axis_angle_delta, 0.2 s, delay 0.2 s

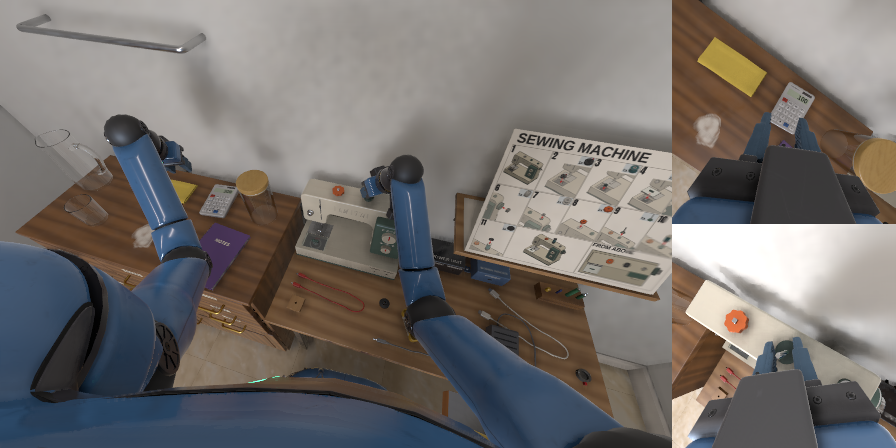R 660 27 301, 45 34 -83, 58 -82 -2, 26. L 588 598 357, 46 19 -87, 37 -93 0, 36. Base. Camera 102 15 886, 57 12 -81, 20 -98 0

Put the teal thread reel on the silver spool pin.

right position: -3.4 -2.5 1.3
left position: 0.0 0.0 0.0
base: 0.0 0.0 0.0
